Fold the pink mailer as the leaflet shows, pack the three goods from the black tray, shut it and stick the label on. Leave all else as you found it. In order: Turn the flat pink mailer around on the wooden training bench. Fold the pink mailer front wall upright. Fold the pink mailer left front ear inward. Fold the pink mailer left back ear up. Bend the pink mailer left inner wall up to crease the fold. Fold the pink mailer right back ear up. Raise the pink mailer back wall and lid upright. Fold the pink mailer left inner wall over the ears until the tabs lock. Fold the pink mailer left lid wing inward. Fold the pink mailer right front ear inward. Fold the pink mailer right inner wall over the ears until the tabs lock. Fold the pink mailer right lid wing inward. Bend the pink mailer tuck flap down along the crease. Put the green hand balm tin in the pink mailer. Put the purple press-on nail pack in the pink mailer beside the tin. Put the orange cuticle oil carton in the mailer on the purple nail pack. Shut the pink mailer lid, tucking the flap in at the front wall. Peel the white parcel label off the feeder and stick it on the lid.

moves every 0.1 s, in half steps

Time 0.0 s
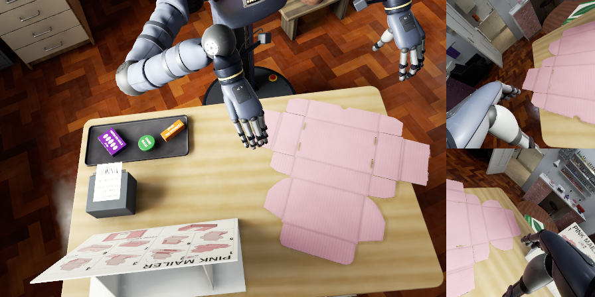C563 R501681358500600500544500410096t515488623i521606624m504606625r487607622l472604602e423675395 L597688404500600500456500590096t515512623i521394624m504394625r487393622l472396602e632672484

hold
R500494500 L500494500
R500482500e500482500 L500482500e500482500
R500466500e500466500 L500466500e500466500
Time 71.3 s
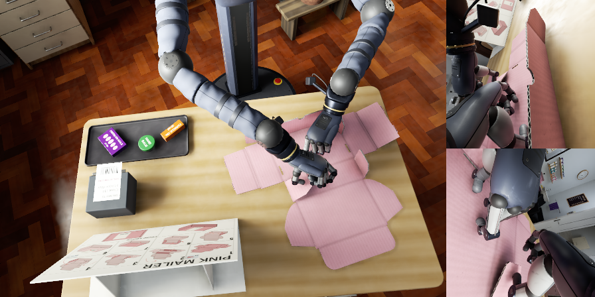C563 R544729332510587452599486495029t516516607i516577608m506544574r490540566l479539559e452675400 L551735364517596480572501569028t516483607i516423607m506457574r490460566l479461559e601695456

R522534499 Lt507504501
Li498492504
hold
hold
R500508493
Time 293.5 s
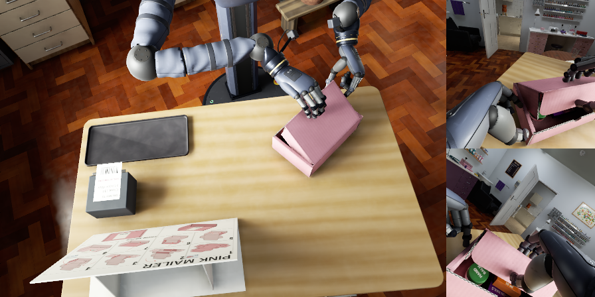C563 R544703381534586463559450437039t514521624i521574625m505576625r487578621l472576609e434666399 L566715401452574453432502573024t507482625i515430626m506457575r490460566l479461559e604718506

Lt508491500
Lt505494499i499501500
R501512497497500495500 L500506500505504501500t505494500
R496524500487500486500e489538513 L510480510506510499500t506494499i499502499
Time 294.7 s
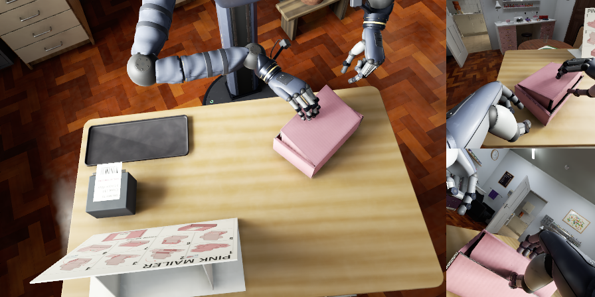C563 R542710383542579455554438442040t514521624i521575626m504577625r487578621l472576609e430676403 L575706410448583480465500594013t516473624i515433626m506457574r490460566l479461560e625698509

hold
hold
Rt500506499i500493499m500498499
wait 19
R499500498509500508500t500505499i500494499m499500500
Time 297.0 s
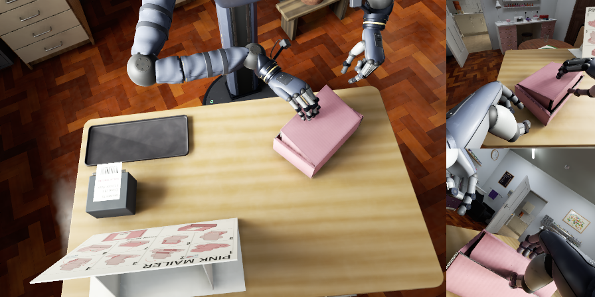C563 R542710383542579455554438442039t514521624i521575626m505576625r487578621l472576609e430676403 L575707410448583480464500593013t515473624i515433626m506457574r490460566l479461560e624698509

R501500497520498518500t500502500i500497500
R501498497523496524500t500499500i500501500m500501500
R500500496523496524500t500498500i500502500m501502500r500502500l500502500
R499502498524498521500r500499500e519446484
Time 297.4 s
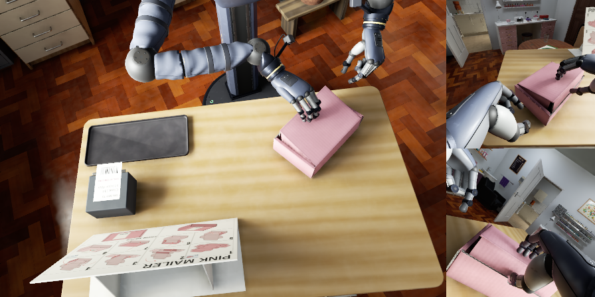C563 R542710383530590469563457435040t514520624i521575626m504577625r487578621l472576609e432667400 L575707410448583480464500593013t515473624i515433626m506457574r490460566l479461560e624698509

R498504501525500523500
R498506501523500524500
R498506501523500524500
R498506501523500524500m500499500
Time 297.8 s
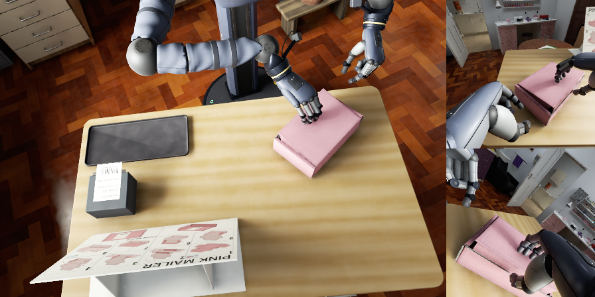C563 R541711384514598486568480430043t514519624i521577626m505578625r487577621l472578609e437657397 L575707410448583480464500593013t515473624i515433626m506457574r490460566l479461560e624698509

R498508501523500524500m500498500
R500510500524500521500m500499500
R500510500523500519500m500498500
R500510500514500513500
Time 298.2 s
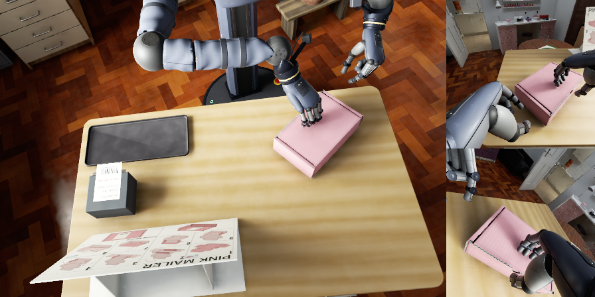C563 R540713384498600503570504428043t514519624i521578626m505577625r487577621l472578609e444652396 L575707410448583480464500593013t515473624i515433626m506457574r490460566l479461560e624698509

R500508500i499498500
R499506503501500502500
Ri500498500
hold
hold
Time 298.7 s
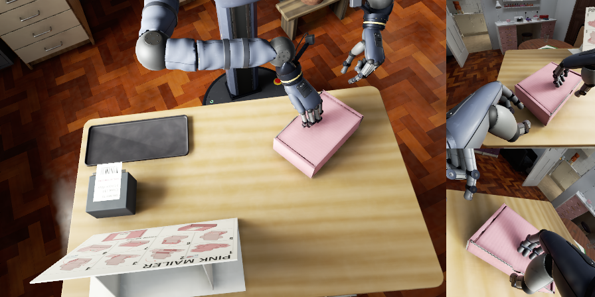C563 R540714384496600505570506428042t514519624i521577625m505576625r487577621l472578609e445652396 L575707410448583480464500593013t515473624i515433626m506457574r490460566l479461560e624698509

Ri500497500
hold
hold
hold
hold
hold
hold
Ri501497500
hold
hold
hold
Ri500497500
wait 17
Ri499497500
hold
hold
hold
Ri500497499
hold
hold
Ri501499500
hold
hold
R498506501
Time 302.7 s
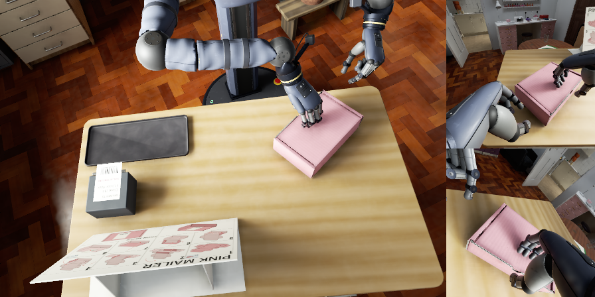C563 R540714384496600505570506428041t514519624i521575625m505576625r487577621l472578609e445652396 L575707410448583480464500593013t515473624i515433626m506457574r490460566l479461560e624698509

hold
Ri500500501
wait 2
R486472499497502499500t501501500i500497500m499499500r500499500l500498500
R468440498493504495500t501504501i500494500m499491501r500490500l500495500e461464504
R439438491486508487500i500493500l500495500
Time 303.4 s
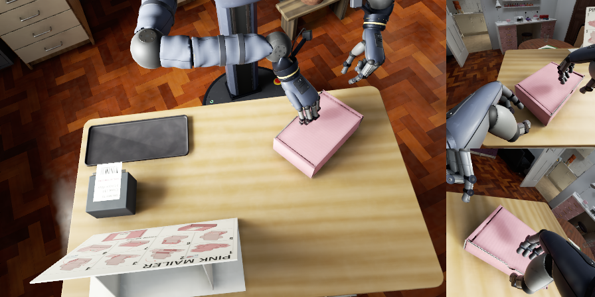C563 R537707384498600502569503427038t514520624i521573626m504574625r487575621l473576609e440648396 L575707410448583480464500593013t515473624i515433626m506457574r490460566l479461560e624698510

R411458487481512483500t501504500i500494499m500496500r500495500l500495500
R399472485480514482500t500505500i500496500m500497500r500497500l500495500
R399476482481512483500t501506498i500496499m500498499
R402486478484512488500t500503500i500499500m500498500e397504546
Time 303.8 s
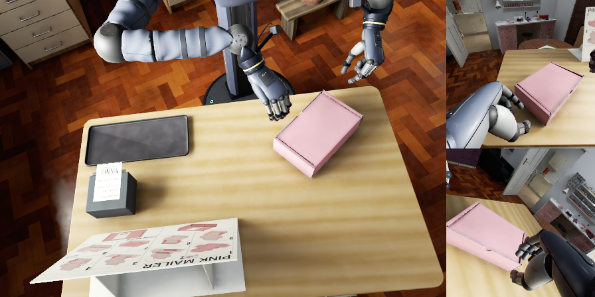C563 R517700380510599487561484422025t515526624i521566625m504567625r487567621l473570609e416649403 L574707410448583480465500593013t515473624i515433626m506457574r490460566l479461560e624698510

R403492476488514495500t500505499i500497499m500498499e409498551
R402494474489514497500t501510498i500495499m500497499e414500555
R402496474491514496500t500499500i500501500m500501500
R402496474491514496500i500503501m500501501
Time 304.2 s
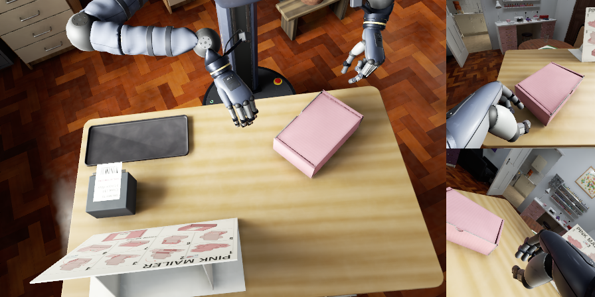C563 R495698374513597477551474418015t516534623i521562624m504565624r487567621l473569609e396649416 L575706410448583480464500593013t515473624i515433626m506457574r490460566l479461560e625698509

R401494472490514499500
R402494474492514498500
R403496473491514496500
R403496473489514497500
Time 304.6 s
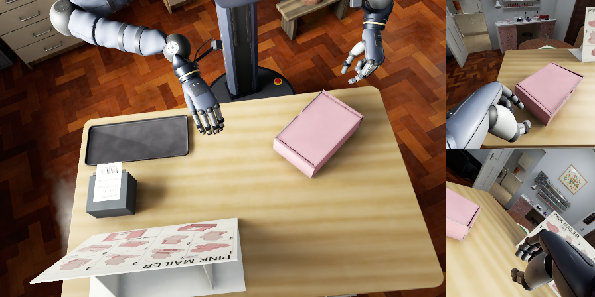C563 R474697368512594469542467415024t515527624i521566626m504566625r487567621l473569609e382650432 L575707410448583480464500593013t515473624i515433626m506457574r490460566l479461560e624698509

R401496472489514497500
R401494472491514496500
R402494474491514496500
R402494474489514497500
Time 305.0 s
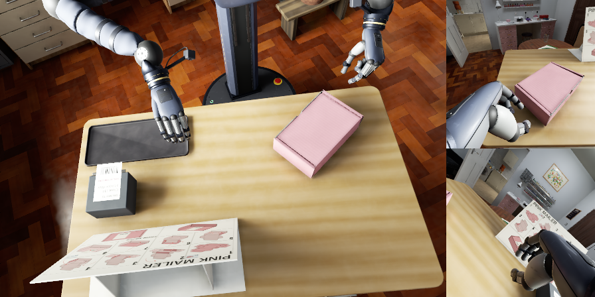C563 R452696362511591461532459414024t515527624i521566626m504566625r487567621l473569609e373650448 L575707410448583480464500593013t515473624i515433626m506457574r490460566l479461560e624698509

R402496474491514496500
R403496473491514496500
R403496473489514497500
R403496473489516497500e492504542 Le501500502
